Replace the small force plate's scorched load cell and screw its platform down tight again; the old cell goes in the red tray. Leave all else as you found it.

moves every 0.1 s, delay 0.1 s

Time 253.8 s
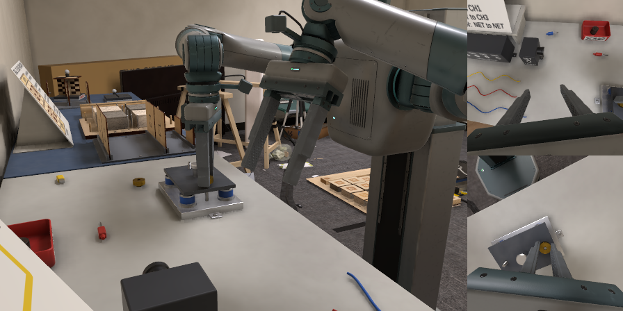C518 R488579457500600500474500404027e483509542 L516554397464588470437500577080e607524375

R501499501499569500500
R501499501500569500500
R501499501500570500500
R501499501500570500500
R501499501500569500500
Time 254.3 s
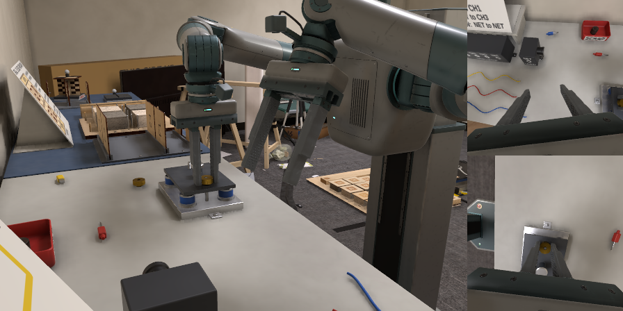C518 R489579458500600500404500471027e484504542 L516554397464588470437500577080e607524375

R501499501500569500500
R501499501500569500500
R501499501500569500500e508484496
R501499501500569500500
R501499501500570500500
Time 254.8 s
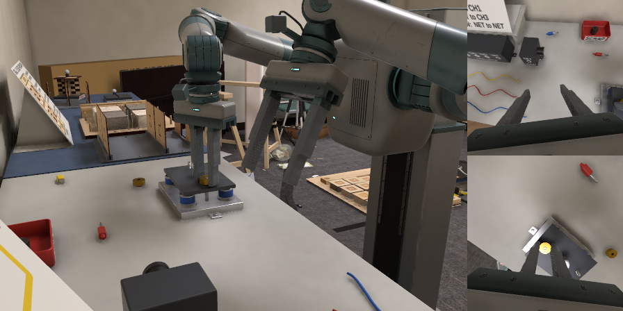C518 R489579458500600500424500565027e486499542 L516554397464588470437500577080e607524375

R501499501500570500500
R501499501500570500500
R501499501500570500500
R501499501500570500500
R500499501500571500500
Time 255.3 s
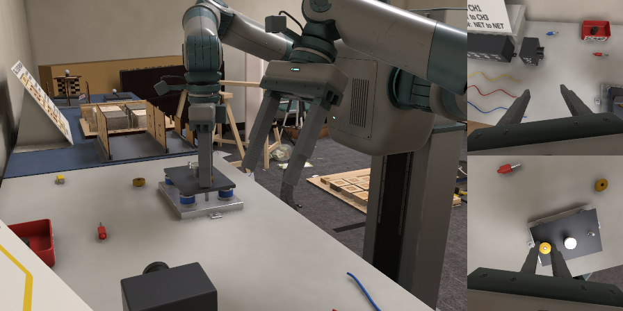C518 R489579457500600500513500599028e490492541 L516554397464588470437500577080e607524375

R500499501500569500490
R500499502500560500500
R500499502500547500500
R500499502500529500500
R501499502500515500500
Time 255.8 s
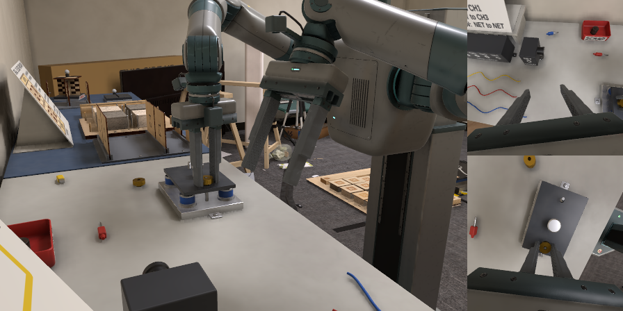C518 R489580457500600500586500551029e494485539 L516554397464588470437500577080e607524375

hold
R501499502500503500500
hold
hold
R501499501500502500517
hold
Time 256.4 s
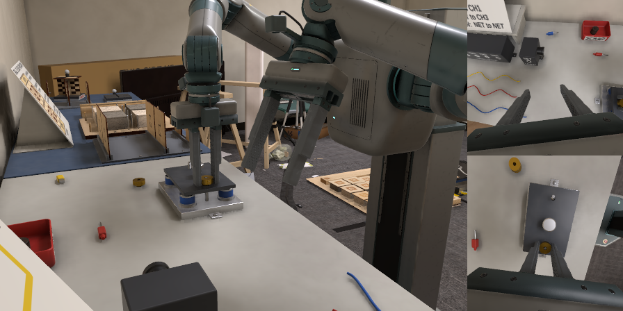C518 R489580457500600500592500540029e495485539 L516554397464588470437500577080e607524375

R501499501500501500500
hold
R500496501500497500500
R500491501500492500500
R498482503500482500504
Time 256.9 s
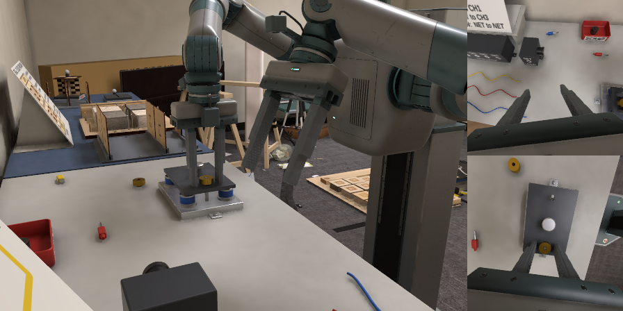C518 R489579457500600500592500539046e495485538 L516554397464588470437500577080e607524375

R496473505500471500500
R488470511500458500500
R477472519500448500500
R466480528500442500500
R458489533499439500500
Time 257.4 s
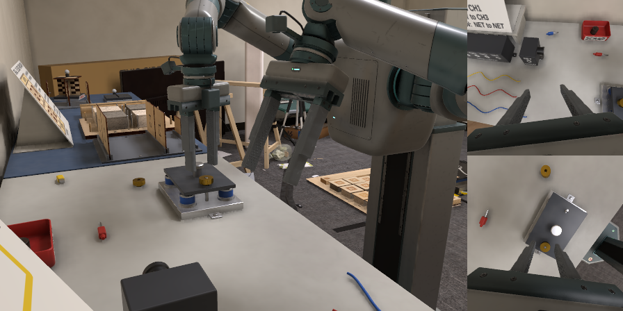C518 R485570460500600500565500576050e492484543 L516554397464588470437500577080e607524375

R454497536499437500500
R453502537500437500500
R453505537500437501500
R454507537500437501500e481521529
R454510536500437501500e481527528
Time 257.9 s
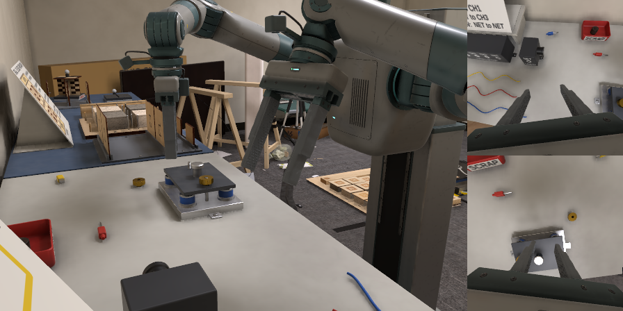C518 R467568474500600500481500598050e481492558 L516554397464588470437500577080e607524375

R457516535500437501500e482530526
R460523532500438500500e482539522
R466530527500441500500e485539518
R474534522500447500500
R484531515500459501500
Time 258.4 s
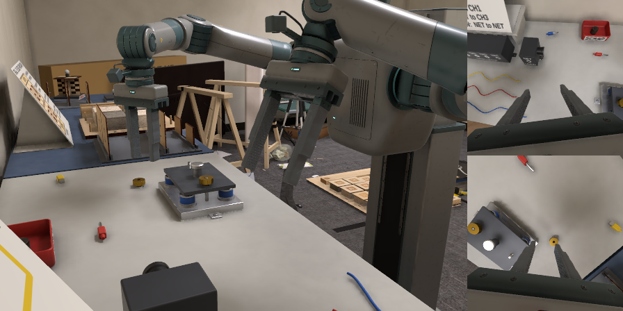C518 R449576488500600500411501546050e474505570 L516554397464588470437500578080e607524375

R491525509500472501500
R497517504500485501500
R499510502
R500505501500498500500
hold
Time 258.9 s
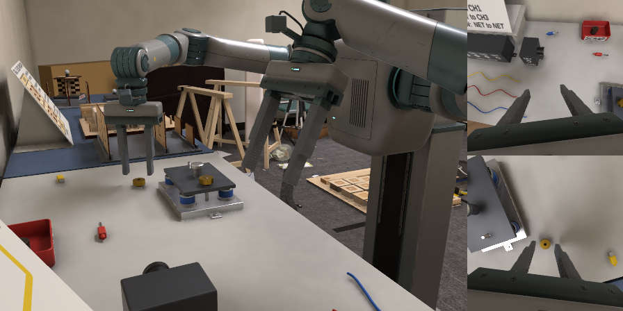C518 R444586492500600500400500507050e471512573 L516554397464588470437500577080e607524375

hold
hold
R501500501
R501502501
R501506501
R501510501
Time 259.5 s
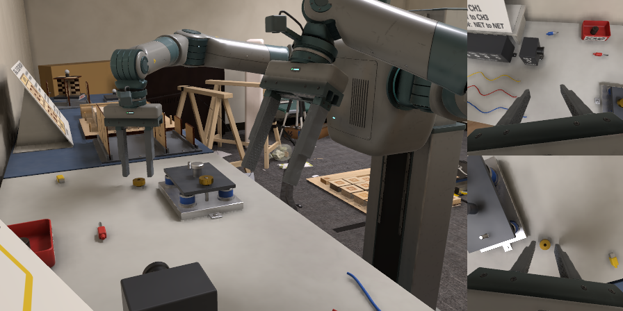C518 R444587492500600500400500507050e471513572 L516554397464588470437500577080e607524375

R501514502
R500513502
R500510502
R500505501
hold
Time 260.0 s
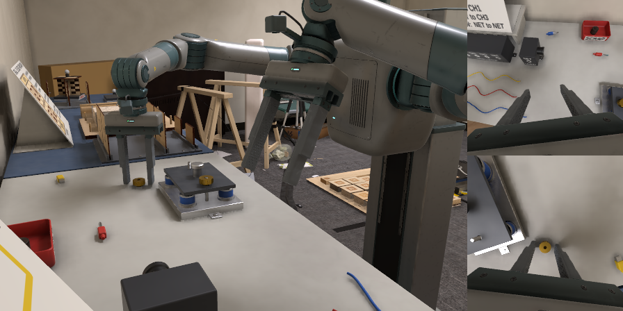C518 R444592492500600500400500507050e471516572 L516554397464588470437500577080e607524375

hold
R501499501500500500460
R501499501500500500460
R501499501500500500468
hold
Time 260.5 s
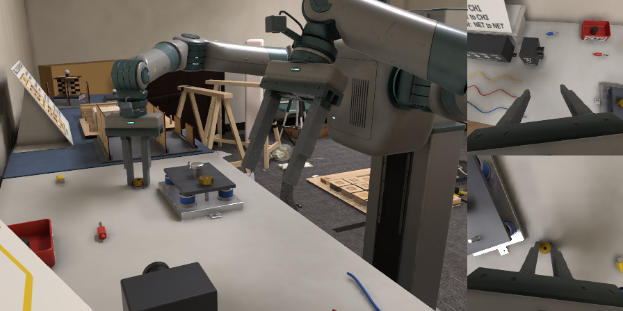C518 R444593492500600500400500507029e471516572 L516554397464588470437500577080e607524375

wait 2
R501495501500493500500
R501490501500485500500
R501481501499471500500
R501473501499458500500
R503468501500448500500
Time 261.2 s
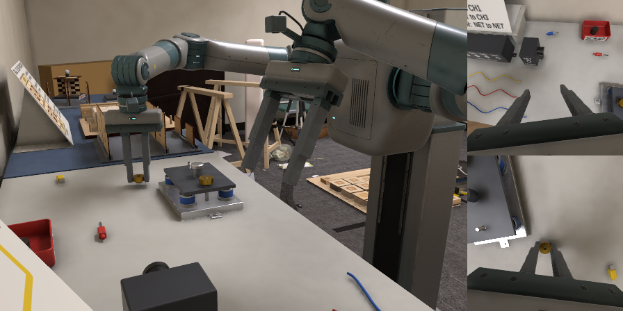C518 R444589491500600500401500486028e471515572 L516554397464588470437500577080e607524375

R507467500500443500500
R513469499500441500500
R519471498500439500500
R524474498500439500500e502490497
R527476497500439500500e502491498
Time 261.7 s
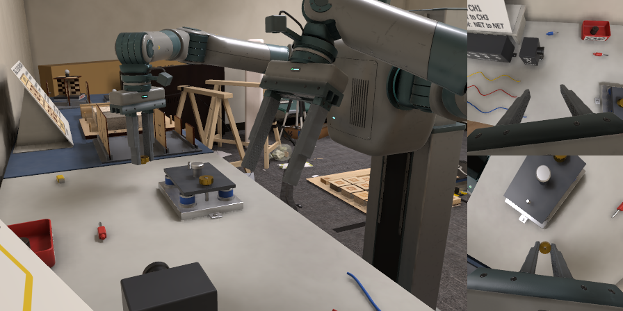C518 R449577491500600500445500417028e472511573 L516554397464588470437500577080e607524375

R529481496500439500500e502493497
R531486495500439500500
R533492495500439500500
R535496495500439500500
R536498495500439500500
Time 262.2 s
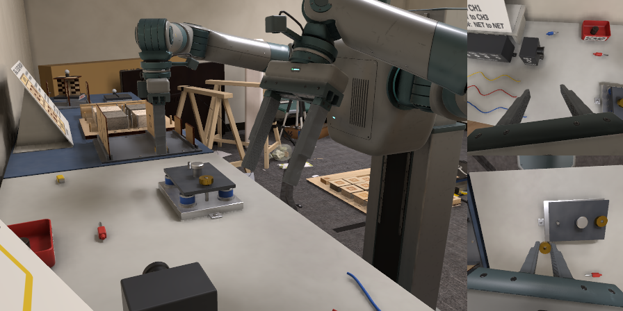C518 R461570488500600500530500405028e472508573 L516554397464588470437500577080e607524374

R536499495500439500500
R534501495501442500500
R529503496501448500500e501506491
R521507497500460500500e500507494
R512509499500473499500e500506495
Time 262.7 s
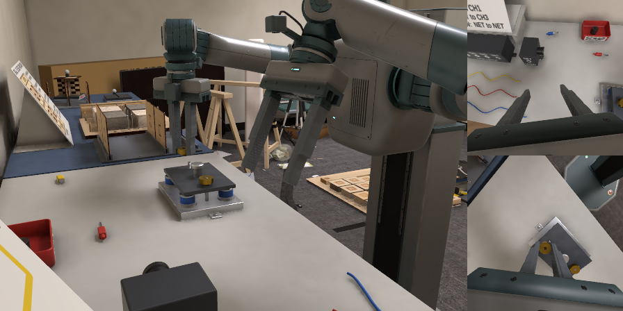C518 R475571485499600500591501458028e472510571 L516554397464588470437500577080e607524375

R506508500500485499500e499508499
R502506501e499507499
R501503501e500503498
Re500502499
hold
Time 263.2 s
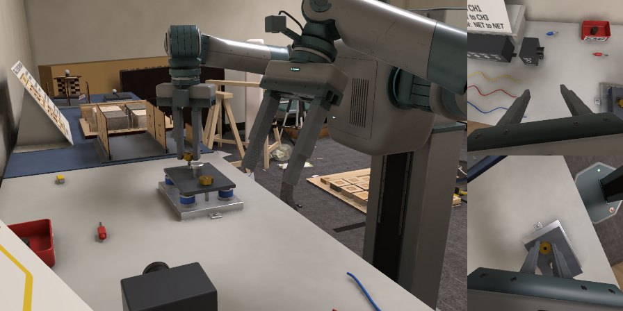C518 R477574485500600500597500475028e472513570 L516554397464588470437500577080e607524375

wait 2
R501500502
R501502502
R500505502
R500507501
R500508501
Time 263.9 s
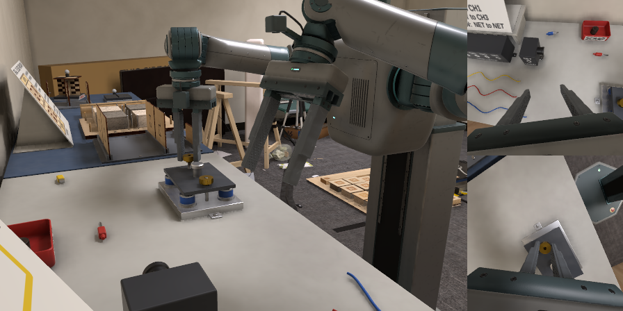C518 R477576485500600500597500475028e472513570 L516554397464588470437500577080e607524375

R501507501
R501505501
R501503501499504500500
R501500501499511500500
R501500501500530500500
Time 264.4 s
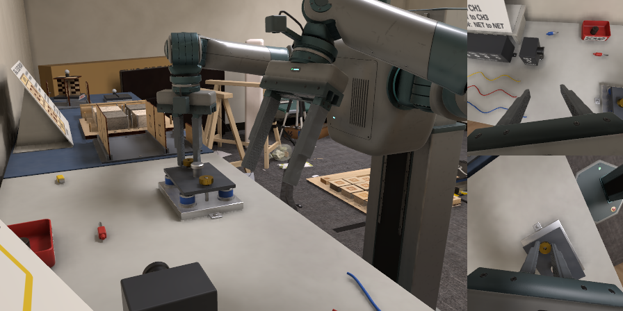C518 R477578485500600500596500473028e472515570 L516554397464588470437500577080e607524375

R501500501500549500500
R501500501500562500500
R501500501500568500504e502491498
R501500501500571500500
R501500501500572500500
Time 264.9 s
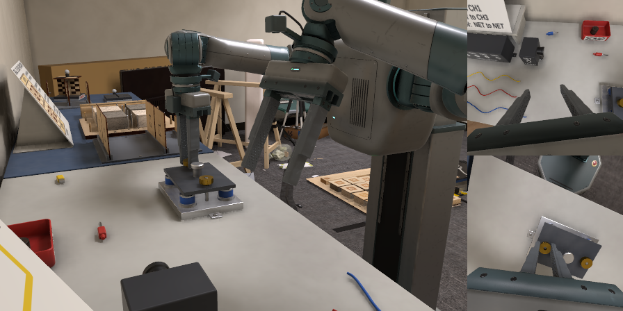C518 R477578485500600500551500414027e472513570 L516554397464588470437500577080e607524375

R501500501500572500500
R501500501500571500500
R501500501500571500500
R501500501500571500500e503489499
R501500501500572500500
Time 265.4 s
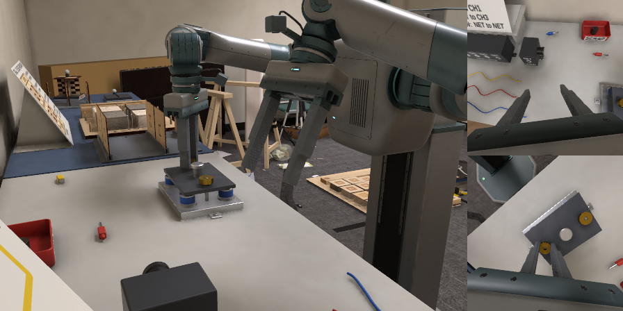C518 R477578485500600500452500412027e473509570 L516554397464588470437500577080e607524375

R501500501500572500500
R501500501500572500500
R501500501500571500500
R501500501500571500500
R501500501500571500500e504487498
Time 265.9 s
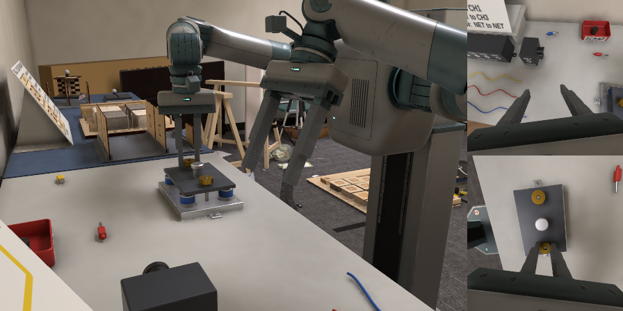C518 R477578485500600500400500497027e474504570 L516554397464588470437500577080e607524375

R501500501500572500500
R501500501500572500500
R501500501500572500500
R501500501500571500500
R501500501500571500500e507484496
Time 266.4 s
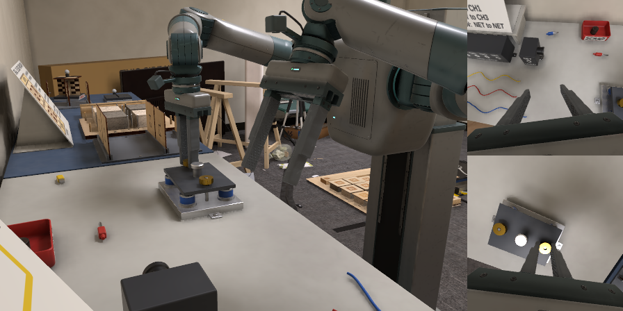C518 R477578485500600500447500585027e476498569 L516554397464588470437500577080e607524375

R501500501500571500500
R501500501500572500500
R501500501500572500500
R501500501500572500500
R501500501500568500500
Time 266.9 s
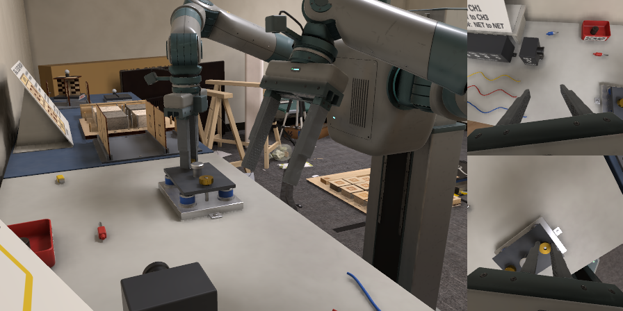C518 R477578485500600500546500589027e479491568 L516554397464588470437500577080e607524375

R501499501500548500500
R501499501500526500500
hold
hold
hold
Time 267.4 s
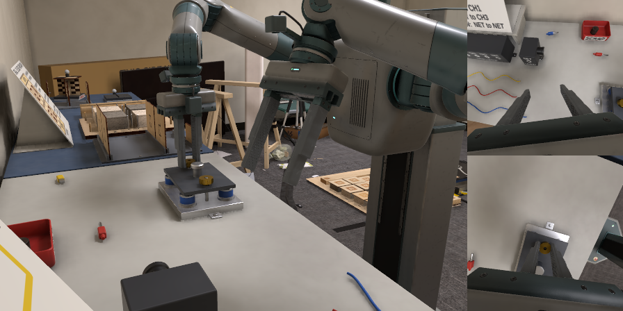C518 R477578485500600500585500553027e481486567 L516554397464588470437500577080e607524375

hold
R501500501500497500510
R501500501500491500500
R500499501500472500500
R500499501500453500500
R500499502500439500500
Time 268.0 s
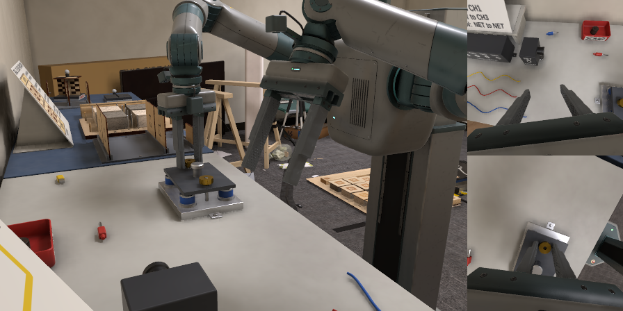C518 R477579485500600500578500562037e481487567 L516554397464588470437500577080e607524375

R500499502500433500500e492518503
R500499501499430500500
R501499501499430500500
R500499501500430500500
R500499502500430501500
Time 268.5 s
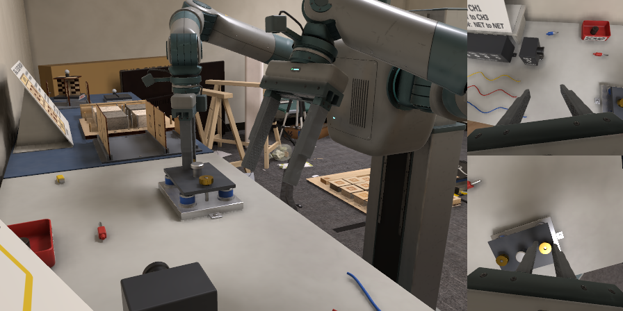C518 R477578485500600500495500600037e477494569 L516554397464588470437500577080e607524375

R500499501500430501500e495514501
R501499501500430500500
R501499501500430500500
R501499501500429500500
R501500501500429500500
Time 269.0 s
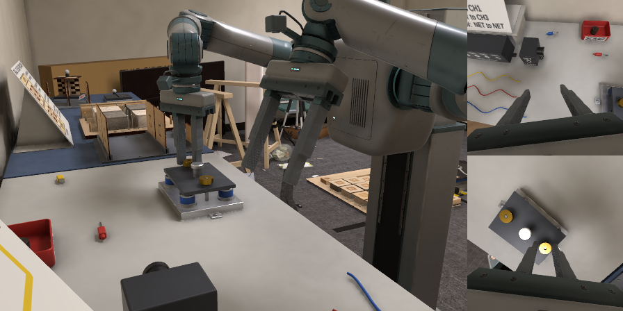C518 R477578485500600500412500548037e475500570 L516554397464588470437500577080e607524375

R501499502500430500500
R501499501500430500500e497513499
R500499502500430500500
R500500501500430500500
R500500501500430500500
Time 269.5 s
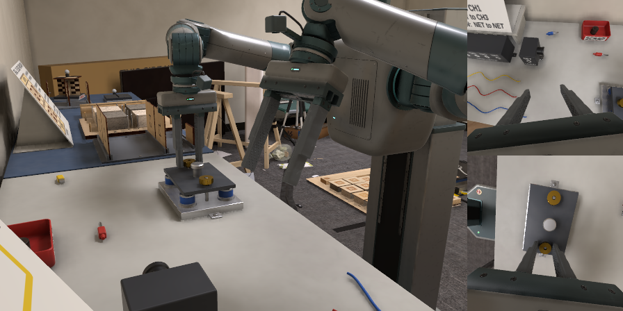C518 R477578485500600500413500450037e473506570 L516554397464588470437500577080e607524375

R501499501500430500500
R501499501500430500500e498510499
R501499502500430500500
R501499501500430500500
R501499501500429500500
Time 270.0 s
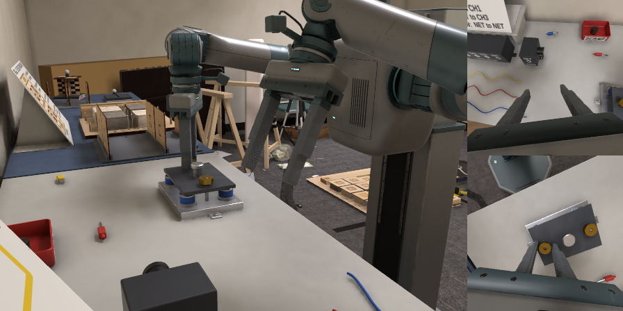C518 R477578485500600500497500400037e472511570 L516554397464588470437500577080e607524375

R500499501500429501500
R500499501500430501500e499508499
R501499502500434500500
R501499502500456500500
R500499501500483500483
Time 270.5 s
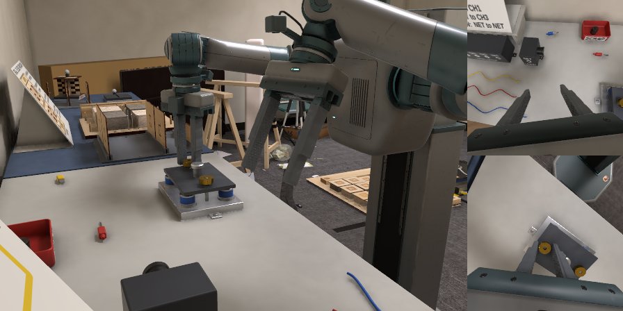C518 R477578485500600500583500445037e471515570 L516554397464588470437500577080e607523375

R500499501500518500500
R501499501500546500500
R501499501500563500500e502492498
R501499501500569500500
R501499501500571500500
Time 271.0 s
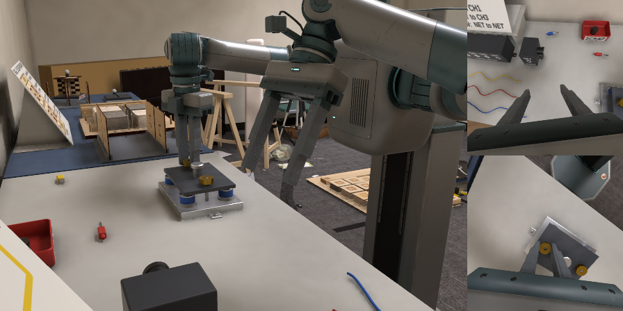C518 R477578485500600500568500427028e472514570 L516554397464588470437500577080e607524375

R500499501500572500500
R500499501500572500500
R500499501500572500500e502491499
R500499501500572500500
R501499501500572500500
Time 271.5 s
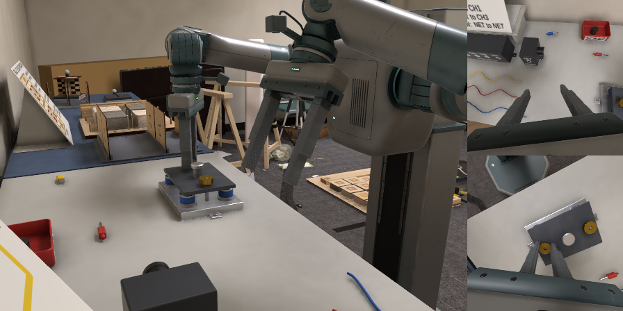C518 R477578485500600500472500404028e472510570 L516554397464588470437500577080e607524375

R501499501500572500500e503488498
R501499501500571500500
R501499501500571500500
R501499501500572500500
R501499502500572500500
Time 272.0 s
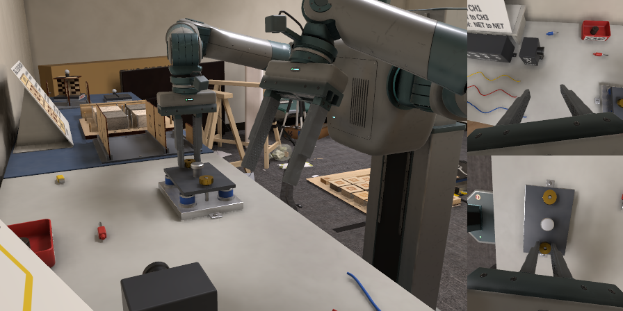C518 R477579485500600500403500476028e474505570 L516554397464588470437500577080e607523375

R501499502500572500500e505486497
R501499501500572500500
R501499501499572500504
R501499501499571500500
R501499501500571500500
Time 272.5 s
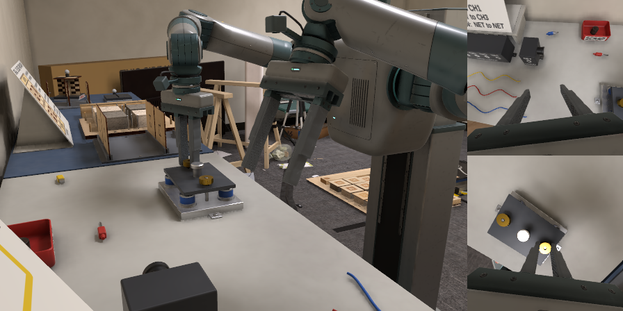C518 R477579485500600500431500572027e475499570 L516554397464588470437500577080e607524375

R501499501500572500500
R501499501500572500500e508482495
R501499501500572500500
R501499501500572500500
R501499501500572500500
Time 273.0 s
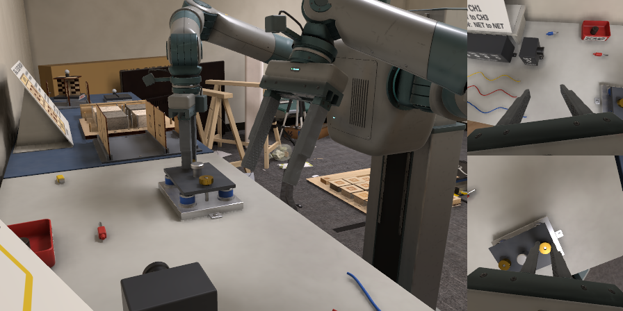C518 R477579485500600500527500596027e478492568 L516554397464588470437500577080e607524375

R501499501500568500500
R501499501500548500500
R501499501500526500500
hold
hold
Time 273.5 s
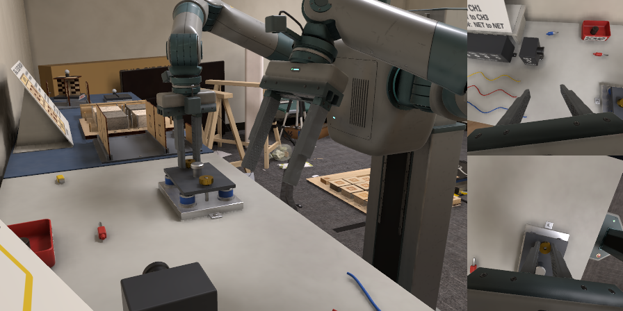C518 R477579485500600500589500545027e481486567 L516554397464588470437500577080e607524375

hold
hold
R501499501500497500510
R501499501500491500500
R500499501500472500500
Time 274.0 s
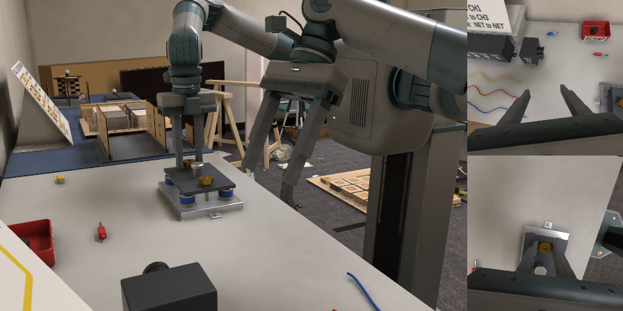C518 R477579485500600500589500545037e482486567 L516554397464588470437500577080e607524375

R500499502500452500500
R500499502500437500500
R500499502500431500500
R501499501499429500500
R501499501499428500500e492519502
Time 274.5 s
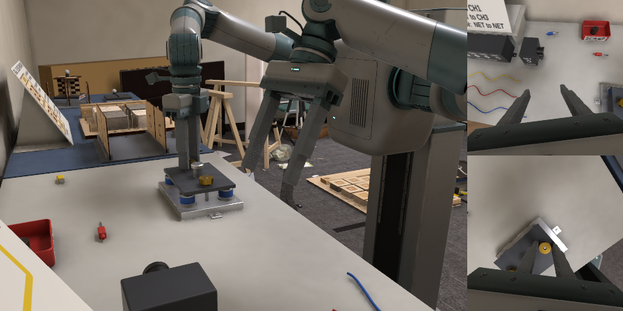C518 R477579485500600500535500594037e479491568 L516554397464588470437500577080e607524375

R500499501499428501500
R500500502500428501500
R500499501500429501500
R501500501500429500500
R501499501500429500500
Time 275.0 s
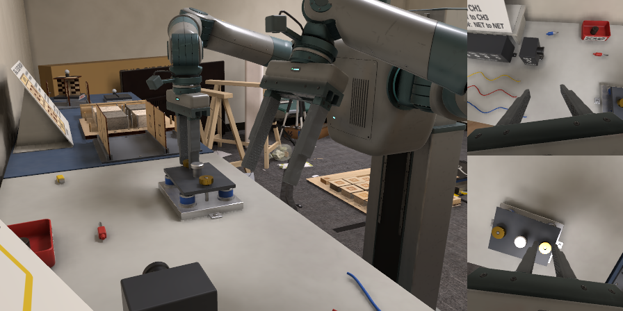C518 R477579485500600500437500577037e476498570 L516554397464588470437500577080e607524375

R501500502500428500500e496514499
R501499501500428500500
R500499501500428500500
R500499501500428500500
R500499502500429500500
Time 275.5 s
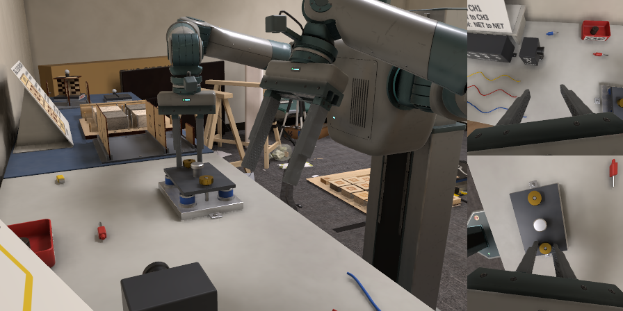C518 R477579485500600500401500484037e474504570 L516554397464588470437500577080e607524375

R501499501500429500500
R501499501500429500500e498511498
R501499501500428500500
R500500501500428500500
R500499502500428500500
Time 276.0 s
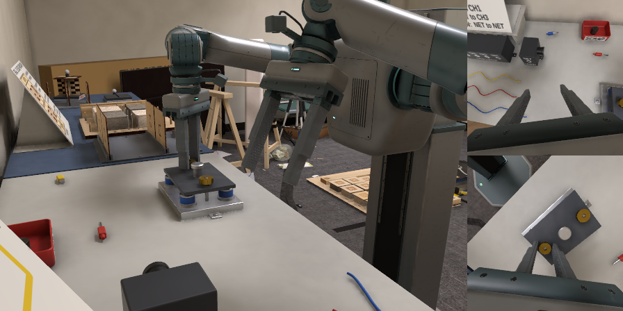C518 R477579485500600500464500407037e472509570 L516554397464588470437500577080e607524375

R500499502500428500500
R501499501500428500500e499508498
R501500501500429501500
R501499501500429501500
R501499501500433500500
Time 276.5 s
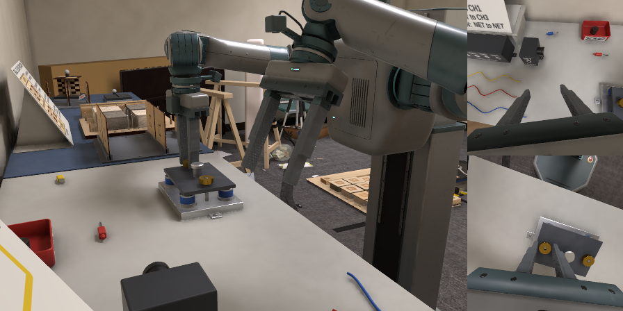C518 R477579485500600500563500422037e472513570 L516554397464588470437500577080e607524375

R500499501500454500500
R500499501500482500483
R500499501500518500500
R501499501500546500500
R501499501500563500500e502491498
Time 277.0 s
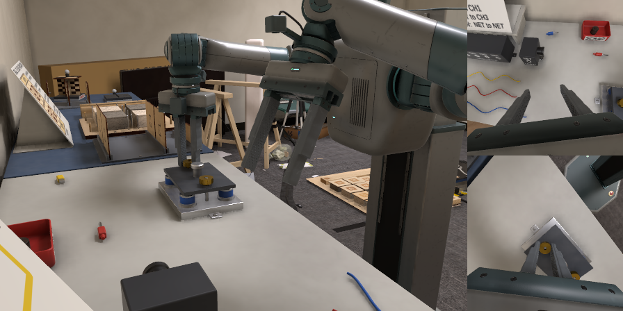C518 R477579485500600500586500448027e471515570 L516554397464588470437500577080e607524375

R501499501500569500500
R501499501500571500504
R501499501500572500500
R501499501500572500500
R501499501500572500500
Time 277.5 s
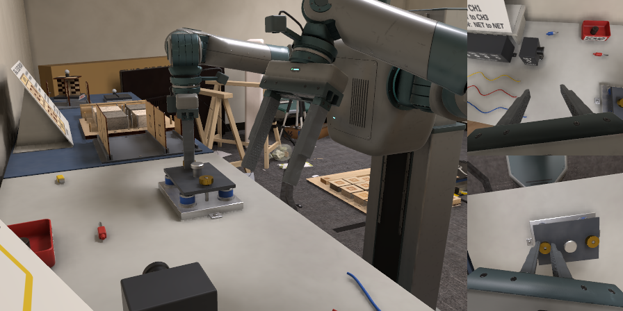C518 R477579485500600500502500400027e472512570 L516554397464588470437500577080e607524375

R501499501500572500500e502491500
R501499501500572500500
R501499501500571500500
R501499501500571500500
R501499501500572500500e503489499
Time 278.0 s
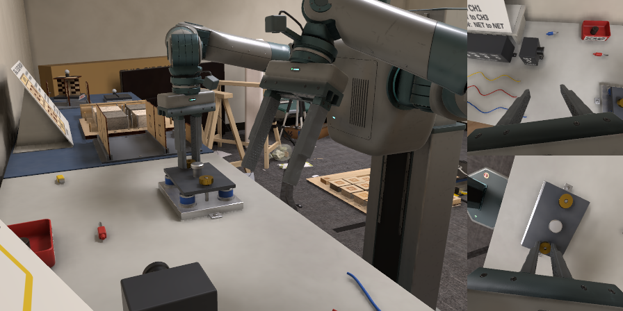C518 R477579485500600500415500448027e473508570 L516554397464588470437500577080e607524375

R501499501500572500500
R501499501500572500500
R501499501500572500500e504488498
R501499501500572500500
R501499501500572500500
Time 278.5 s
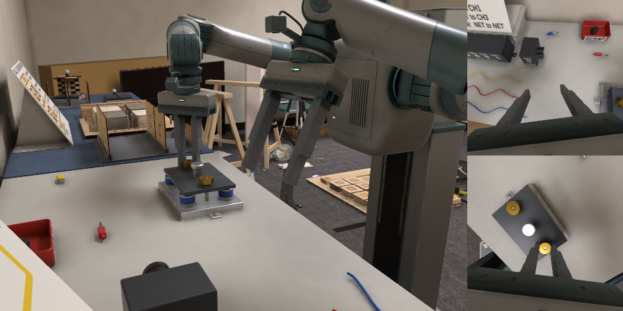C518 R477579485500600500412500547027e474503570 L516554397464588470437500577080e607524375

R501499501500572500500e506485497
R501499501500571500500
R501499501500571500500
R501499501500572500500
R501499501500572500500
